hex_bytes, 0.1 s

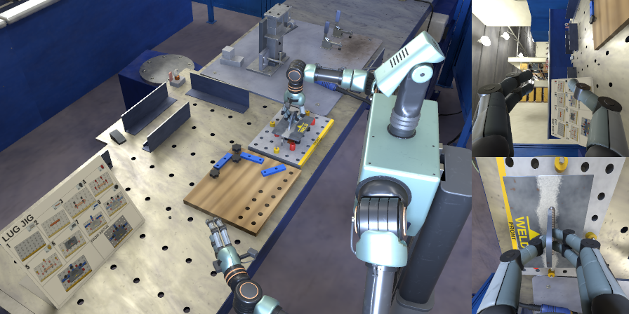R 208 1174 1526, 0 100 0, -90 0 43, 0, tips 0 -9 145, 12 8 146, -12 7 146. L -96 1027 820, -40 -1 92, -5 100 -1, 55, tips 0 37 145, 12 -35 146, -12 -35 146. Base. Camera 1283, -2 67 74, 100 3 0

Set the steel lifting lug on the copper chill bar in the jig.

7A47EB85C80480383EFFF8008008008008008008008008008008008008008008008F3800800800800800800800800800800800800
